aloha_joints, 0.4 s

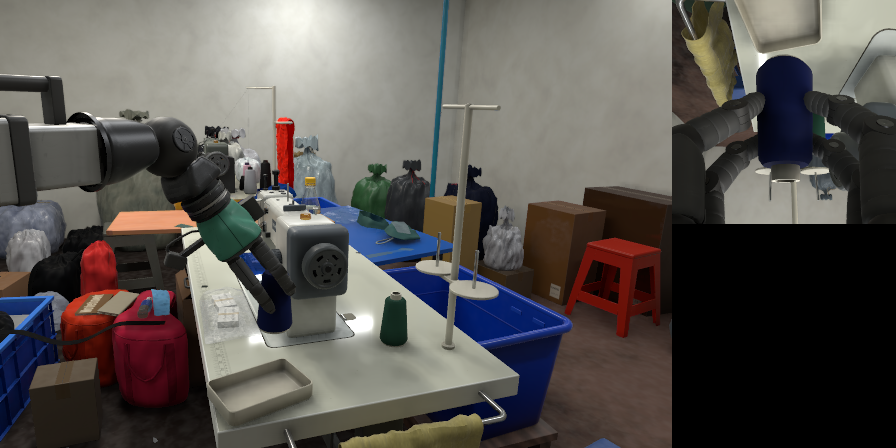R joints -33 23 52 -19 -62 -54, 649 308 164, 55 2 -84, -3 100 0, 26, tips 19 -20 147, 18 22 147, -18 21 146, -18 -19 146. Torso joints 756. Camera 470 -332 427, 38 89 -24, 92 -39 3
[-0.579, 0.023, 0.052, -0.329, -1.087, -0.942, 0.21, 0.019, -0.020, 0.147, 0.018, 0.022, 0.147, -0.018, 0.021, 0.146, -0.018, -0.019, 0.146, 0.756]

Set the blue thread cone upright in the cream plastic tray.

[-0.583, 0.021, 0.050, -0.343, -1.074, -0.932, 0.09, 0.018, -0.003, 0.140, 0.019, -0.004, 0.136, -0.018, -0.002, 0.137, -0.018, 0.002, 0.137, 0.708]
